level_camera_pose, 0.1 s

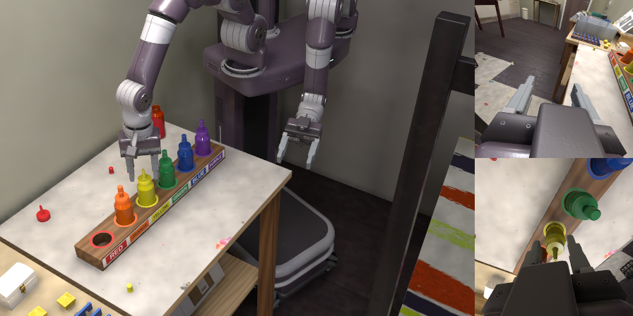R -233 875 1055, -1 100 -1, 99 1 16, 47. L 150 902 1143, -31 27 -91, -95 -1 32, 68. Base. Camera 997, 0 62 79, 100 0 0
R442719514499600499599501516047 L537725536469527409405499532068 B500500500

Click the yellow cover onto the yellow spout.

R442713513499600499598501517031
